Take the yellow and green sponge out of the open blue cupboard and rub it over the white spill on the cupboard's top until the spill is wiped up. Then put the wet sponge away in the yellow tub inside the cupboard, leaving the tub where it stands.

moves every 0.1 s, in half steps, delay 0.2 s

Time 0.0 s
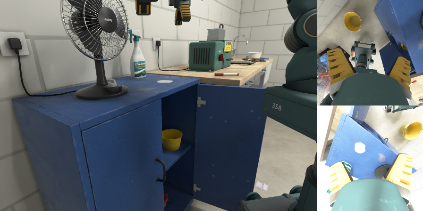C518 R525477459500600500514500401087e602410431 L493483344500600500486500599087e570424312

hold
R500504500 L500506500
R500518500e500518500 L500518500e500518500
R500534500e500536500 L500534500e500536500
R500548500e500546500 L500548500e500546500
R500554500e499546502 L500554500e498546499
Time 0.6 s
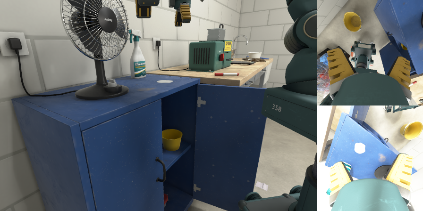C518 R525482459500600500514500401087e602414431 L493489344500600500485500599087e570428312

R500554500e499544502 L500552500e498546499
R500546500e500542500 L500546500e500544500
R498540499e500542500 L500542500e502542501
R500540500e500542500 L500540500e502542501
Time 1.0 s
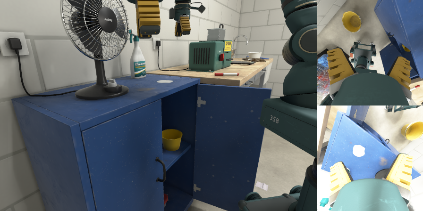C518 R525492459500600500514500401087e602423431 L493498344500600500485500599087e570437311

R502540501e500544500 L500538500e500544500
R500530500e501542498 L500530500e502542501
Le502524501
hold
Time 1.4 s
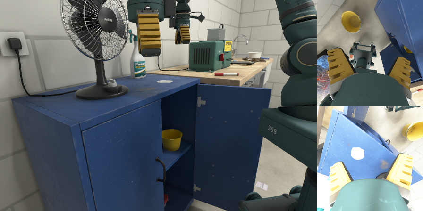C518 R525500459500600500514500401087e602432431 L493506344500600500485500599087e570446312

hold
hold
hold
R503526487500510503500
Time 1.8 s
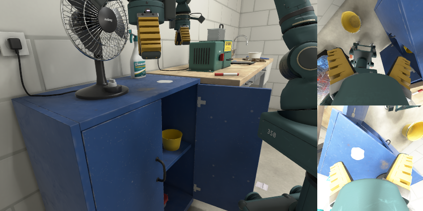C518 R525500459500600500514500401087e602433431 L493506344500600500486500599087e570447312

R508552472502520507500
R510574461502528510500
R509582455501532511500
R511586454501536511500
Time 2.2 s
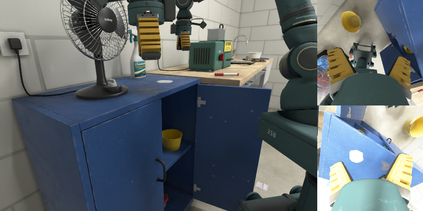C518 R526511453495600501499501400087e604433430 L493506344500600500485500599087e570447312

R511584454501538508500
R511580457499538507500
R508576460498538506500
R508570462498538506500
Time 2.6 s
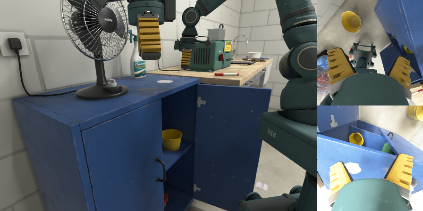C518 R528529443490599504472501404087e603433430 L493506344500600500485500599087e570447312

R507568461496538505500
R504562467495538503500
R504562467493538505500
R503554471492538503500
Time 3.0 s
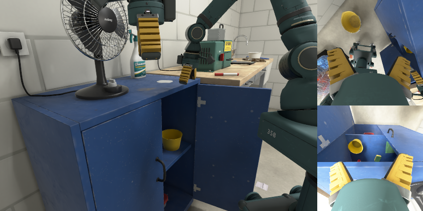C518 R529543436488599504447497415087e596435431 L493506344500600500485500599087e570447312

R503550471492538503500
R502548473489538504500
R502544476488536505500
R501540480488536505500
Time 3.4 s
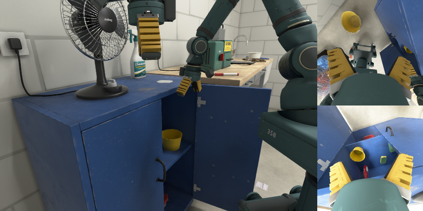C518 R530553430486599500426490433087e589437432 L493506344500600500485500599087e570447312

R501538480488536505500
R498538480488536505500
R499538483486534507500
R500538484486534507500
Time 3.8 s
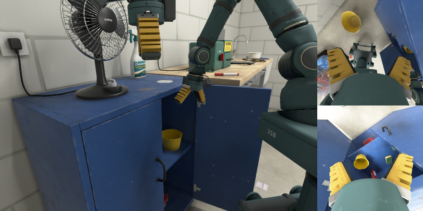C518 R530562426481598496412482456087e582440432 L493506344500600500485500599087e570447312

R500540487486536507500
R498538487485534508500
R499538489485534508500
R501540493485534508500
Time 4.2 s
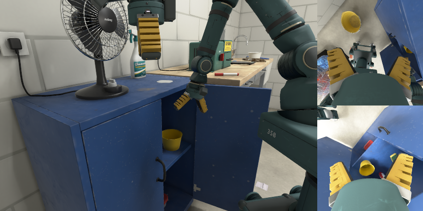C518 R530569423475597492406474478087e574444431 L493506344500600500485500599087e570447312

R498540493484534510500
R498540496482534511500e461534512
R498540499482534511500e461536514
R498540499482532511500e465542523
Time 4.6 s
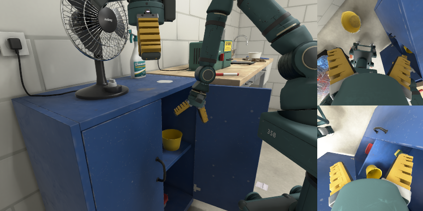C518 R529577422466593488406467506087e566450433 L493506344500600500485500599087e570447312

R499540502484530513500e471546531
R497540503483530514500e473550535
R496540507481530516500
R497540510481530516500
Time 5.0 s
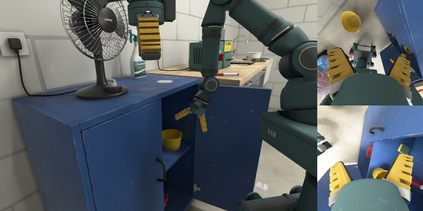C518 R529586422455588485413461531087e559459438 L493506344500600500485500599087e570447312

R497542510481530516500
R495544509481532516500
R497546510483530517500
R497550510484530518500
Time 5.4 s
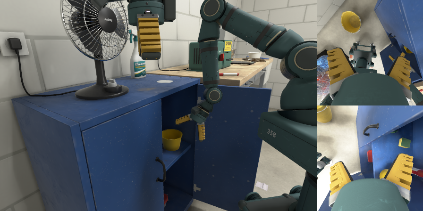C518 R528595424442580485428458555087e555472447 L493506344500600500485500599087e570447312

R495552512484530518500
R494556513486530517500e485596530
R494560516487530518500e488600526
R494556513490524515500
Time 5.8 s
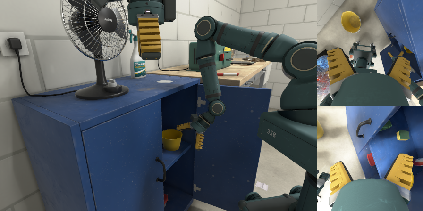C518 R527607427429570492450457575087e551491455 L493506344500600500485500599087e570447312

R497546510492518512500
R498526506496510507500
R499510502
hold
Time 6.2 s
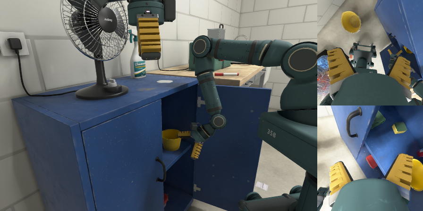C518 R526615429423564497462458582087e551506459 L493506344500600500485500599087e570447312

hold
R488522511499506507500
R474544525500512516500
R460564537499516523500
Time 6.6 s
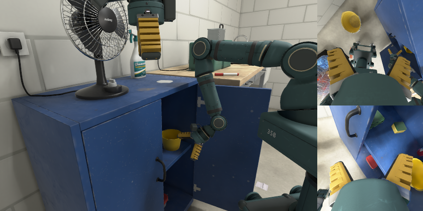C518 R525617430422562498464457583087e551508459 L493506344500600500486500599087e570447312

R448568545496520526500
R436564548492524525500e510592501
R424554549491528523500e507574495
R413538544486528520500e502560488
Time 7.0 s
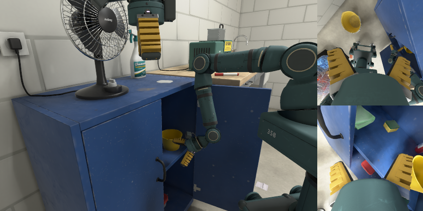C518 R514630438413548508483455588087e553527461 L493506344500600500485500599087e570447312

R408524540481526516500
R404516539478526510500
R401514539475524508500
R396510535472522505500
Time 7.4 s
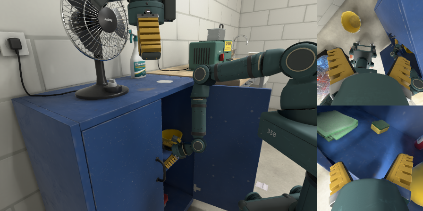C518 R493637448411540521508468594087e554537459 L493506344500600500485500599087e570447312

R399510532471520504500
R397508528472520505500
R401508523475522505500
R409508517479522503500e475534452
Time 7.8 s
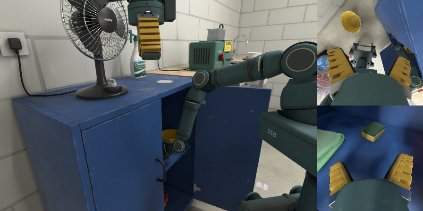C518 R474639454412540526522486597087e552544455 L493506344500600500485500599087e570447312

R420506513482520500500
R435504508486518498500
R451502505491514498500
R473502501 L500500500
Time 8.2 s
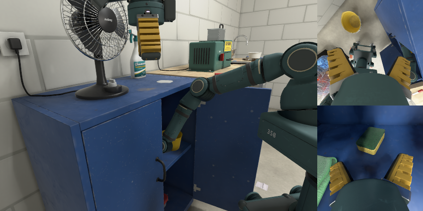C518 R456641458417544534537499593087e548551445 L493506344500600500486500599087e570447312

R490500499498502499500
R500498500
hold
R497500500
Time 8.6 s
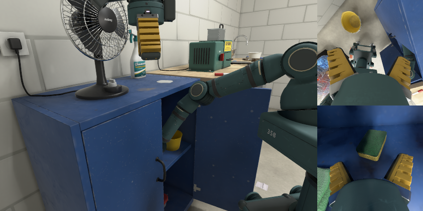C518 R454641458418545535539500592087e546553442 L493506344500600500485500599087e570447312

R484502507498504496500
R471504512497506492500
R461504514496508489500
R462508517496510489500
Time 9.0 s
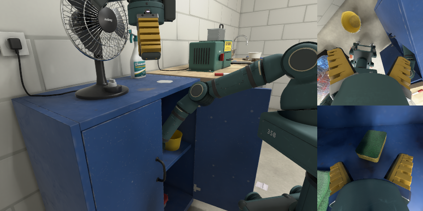C518 R451641459420547536541500591087e545554439 L493506344500600500485500599087e570447312

R466510518496510489500
R474506509497506492500e505566417
R484498500497502497500e508546441
Re504518477
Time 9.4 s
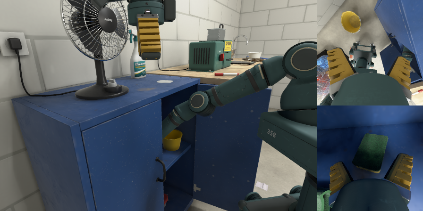C518 R444643463426554539547499589087e544565425 L493506344500600500485500599087e570447312

R500498503
R500502500500500500461
hold
hold
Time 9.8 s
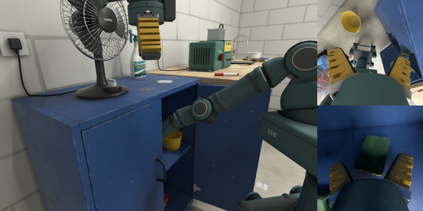C518 R443642462426554539546500589087e545567421 L493506344500600500485500599087e570447312

hold
hold
hold
hold
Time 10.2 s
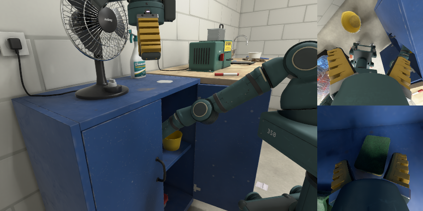C518 R443642462426554539547500589056e545567421 L493506344500600500485500599087e570447312

hold
hold
R500502500500500500496
hold
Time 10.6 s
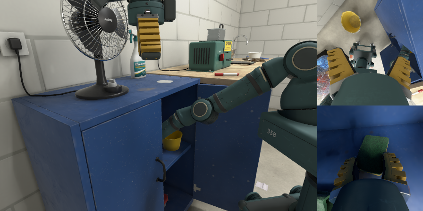C518 R443642462426554539547500588051e545567421 L493506344500600500485500599087e570447312

hold
hold
R500500500
hold
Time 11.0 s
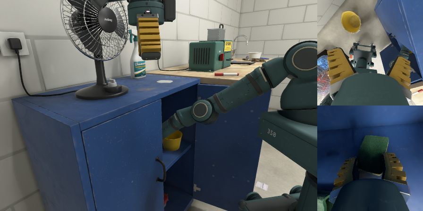C518 R443642462426554539547500589050e545568421 L493506344500600500485500599087e570447312

hold
R507502504501500498500
R519502506501498498496
R535500509502494501508e492430580
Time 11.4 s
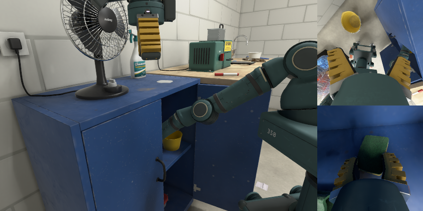C518 R443642462426554539547500588050e545566423 L493506344500600500486500599087e570447312

R543500508500494503490e501442572
R543500508499494502500
R537502506499494502539
R521500503500496500500
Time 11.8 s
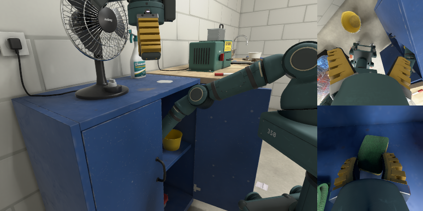C518 R451642464424553537543500590049e544553439 L493506344500600500485500599087e570447312

hold
hold
hold
R500500500
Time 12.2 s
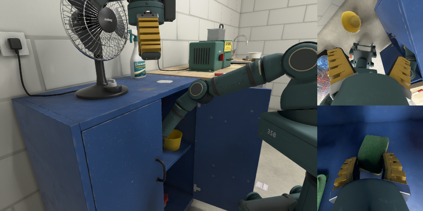C518 R454642464423553536542500591069e546551442 L493506344500600500486500599087e570447312

hold
R495502503498508496500
R488502508495516490500
R485502508493520486500
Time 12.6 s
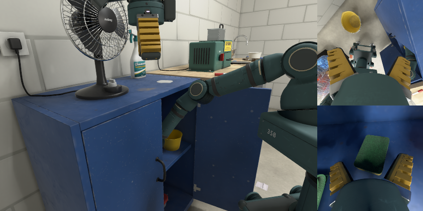C518 R453643465425555538545500589087e545552441 L493506344500600500485500599087e570447312

R485500511493520486500
R488500508493518489500
R490500505494514492500
R493500502497508495500
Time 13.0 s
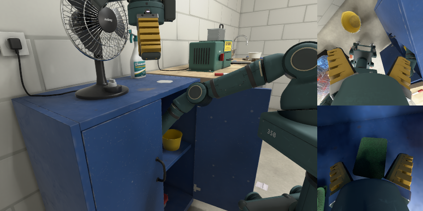C518 R451643467435562543555500583087e542553434 L493506344500600500486500599087e570447312

hold
hold
hold
R500500500500502500460
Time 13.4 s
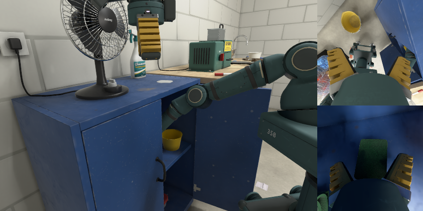C518 R450643467438564545558500581087e541554431 L493506344500600500485500599087e570447312

R500500500500500500460
R501500498500500500460
hold
R500500500500500500460
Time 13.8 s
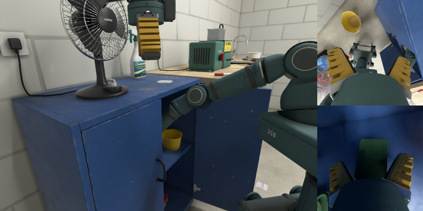C518 R450643467438564545558500581086e541554431 L493506344500600500485500599087e570447312

R500500500500500500469
hold
hold
R503502500502500501500
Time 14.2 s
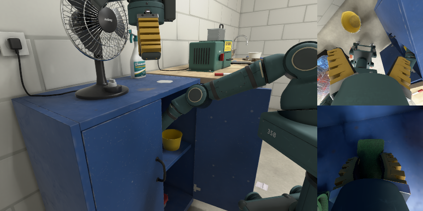C518 R450642467438564545558500581042e541554432 L493506344500600500485500599087e570447312

R506496500505500507495
R513492500510498513500
R521488503514496520500e505478525
R537488506519494524500
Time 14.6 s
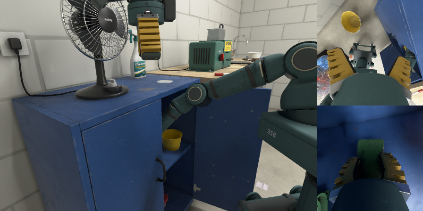C518 R452641467434558548558499582041e541552434 L493506344500600500485500599087e570447312

R557492507520492525500
R575492498519492524500
R587484482516496519500e527478557
R594476464512502513500e524472552
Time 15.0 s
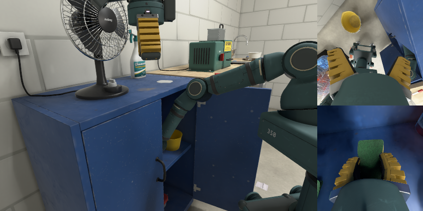C518 R465639467423539550554498584041e544547442 L493506344500600500485500599087e570447312

R589468455509506511500
R585466449506508508500
R585464446506512505500
R584464448504514501500
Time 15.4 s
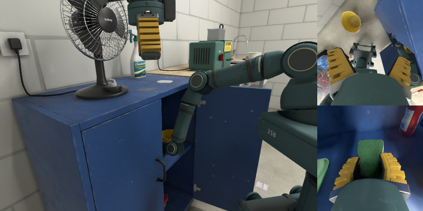C518 R482633458422531554556497583041e548541451 L493506344500600500485500599087e570447312

R579460447503512500500
R581456445500512497500
R577450447498512493500
R574446450495512488500e498460509
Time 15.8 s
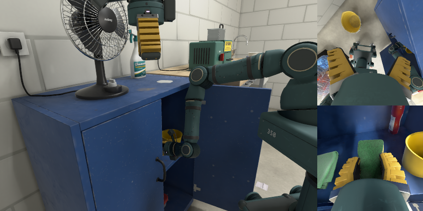C518 R501624445428531561564497577041e548535454 L493506344500600500485500599087e570447312

R573442452492512485500e499454510
R571438453490512484500e502452513
R570432455486512483500
R566432456484510481500
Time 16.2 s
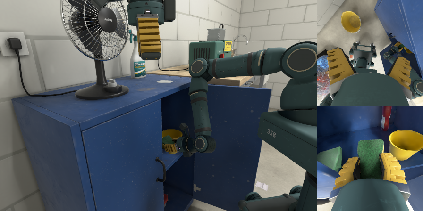C518 R514613436435541564568496573041e549526457 L493506344500600500485500599087e570447312

R561432460483510480500
R553440466483508480500
R542450475485506484500
R527468484489504488500
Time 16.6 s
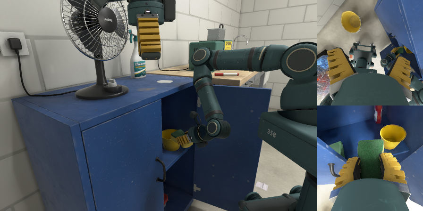C518 R527599427445556562572496569041e552515460 L493506344500600500485500599087e570447312

R512486492
hold
hold
hold
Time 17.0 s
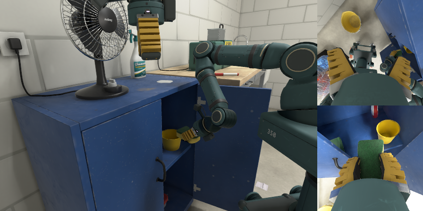C518 R531594425449562560573495568041e553511462 L493506344500600500485500599087e570447312

R500498500 L500498500
R500492500e498492499 L500490500e498490499
R500480500e498480499 L500478500e498478499
R500468500e498468499 L500468500e500466500
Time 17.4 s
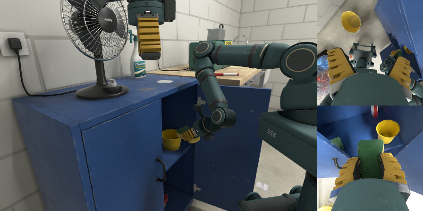C518 R531594425449562560573495568041e553510462 L493506344500600500486500599087e570446312

R500458500e500460500 L500460500e500460500
R500450500e502450501 L500450500e502456501
R500448500e502448501 L500446500e502456501
R500454500e500456500 L500454500e500458500
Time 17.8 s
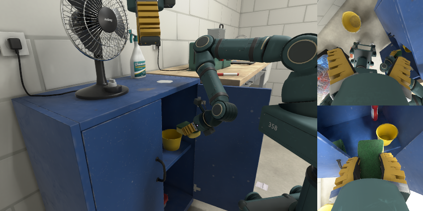C518 R531584425449562560573495568041e553502462 L493495344500600500485500599087e570438312

R500454500e500454500 L500454500e500456500
R500458500e500458500 L500460500e500458500
R500458500e500458500 L500458500e500458500
R500460500e500462500 L500460500e498458499
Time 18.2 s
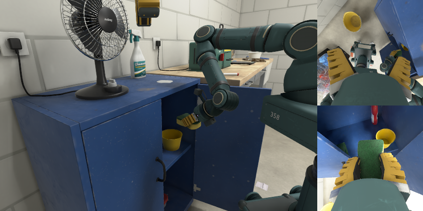C518 R531574425449562560573495568041e553492462 L493486344500600500486500599087e571429312

R499458502e500458500 L500458500e500456500
R500456500e498456499 L500456500e500456500
R500454500e498456499 L500454500e500456500
R500456500e500456500 L500456500e500456500
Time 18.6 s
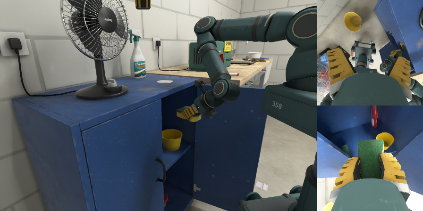C518 R531565425449562560573495568041e553483462 L493477344500600500486500599087e571420312

R500458500e500458500 L500458500e500458500
R500458500e500458500 L500458500e500458500
R500460500e500460500 L500460500e500458500
R500460500e500460500 L500460500e500458500
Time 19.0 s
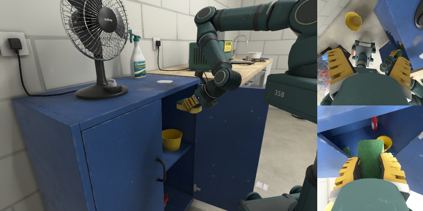C518 R531557425449562560573495568041e553474462 L493469344500600500486500599087e571411312

R500460500e498460499 L500460500e500458500
R500458500e498458499 L500458500e500458500
R500458500e500458500 L500458500e500456500
R500464500e498464499 L500464500e500458500
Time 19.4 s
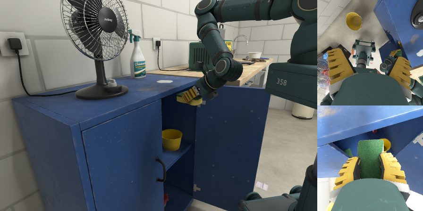C518 R531547425449562560573495568041e553465462 L493459344500600500485500599087e571402312

R500474500e498474499 L500474500e497464500
R500486500 L500486500e498478499
R500494500
hold
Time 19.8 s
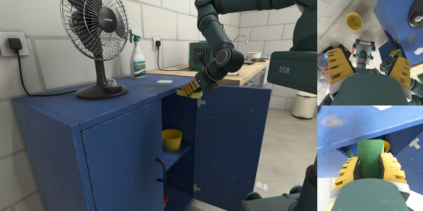C518 R531543425449562560573495568041e553459462 L493454344500600500485500599087e570395312

hold
hold
hold
R495474509500504503500
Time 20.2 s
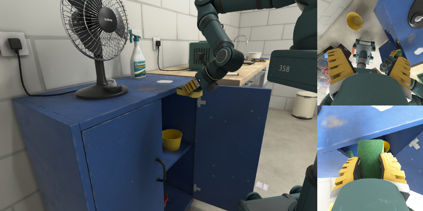C518 R531543425449562560573495568041e553459462 L493454344500600500485500599087e570395312

R488450524500506503500
R477442551500504503500
R469448576499502502500
R459460594496500502500
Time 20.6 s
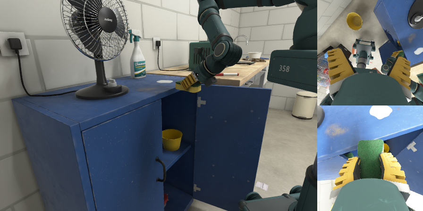C518 R528535430450561561575496566041e557450464 L493454344500600500486500599087e570395312

R457474600
R456488601496498502500
R453496604496496499500
R455508596496496499500
